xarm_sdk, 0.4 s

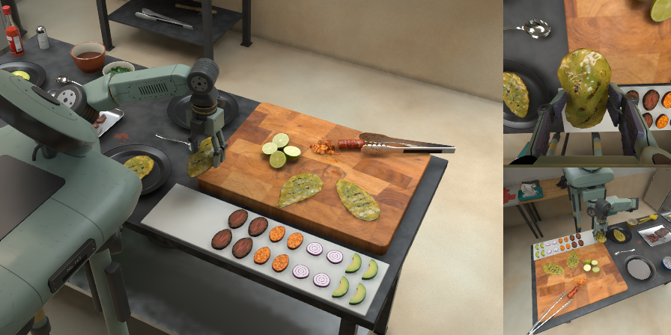R 593 -85 129, -1 0 -100, -3 -100 0, 65. Base. Camera -512 -810 1228, 67 36 -66, 48 -88 1
arm.set_servo_cartesian([592.7, -85.0, 128.9, 179.8, 0.3, -1.5])
arm.set_gripper_position(462)
base.move(0.0, 0.0, 0.0)

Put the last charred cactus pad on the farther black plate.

arm.set_servo_cartesian([689.5, -40.5, 128.7, 180.1, -0.2, -1.0])
arm.set_gripper_position(459)
